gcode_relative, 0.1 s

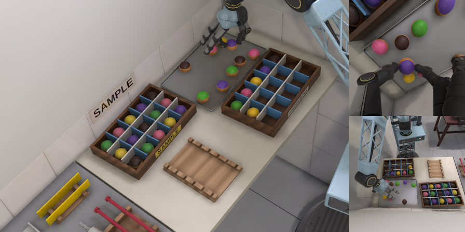R 740 -307 81, 5 5 -100, 71 70 8, 39, tips 0 -33 176, 30 114 165, 0 29 178, -30 112 167. Base. Camera 39 1065 1508, 39 -51 -77, -87 -48 -13

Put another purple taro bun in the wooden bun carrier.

G91 G1 X0.0 Y0.0 Z0.0 A0.0 B0.0 C0.0 S24.1
